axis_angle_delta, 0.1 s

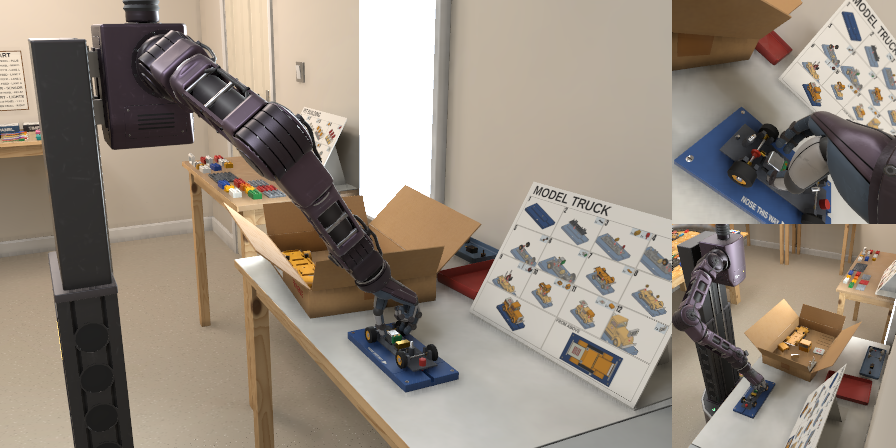R 394 -362 45, -1 1 -100, 100 0 -1, 31, tips 12 17 104, 20 60 105, 5 61 105, -9 34 50, -18 34 45. Base. Camera -168 -1348 575, 40 87 -28, 91 -42 -1

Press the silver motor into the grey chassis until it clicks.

position: -0.1 0.0 1.2; rotation: 0.05 0.57 -0.82 0.1; gripper: 2.9; thumb: 0.0 0.2 0.1; index: 0.0 0.0 0.0; middle: 0.0 -0.1 0.0; ring: 0.0 0.1 0.1; little: 0.0 0.0 0.3
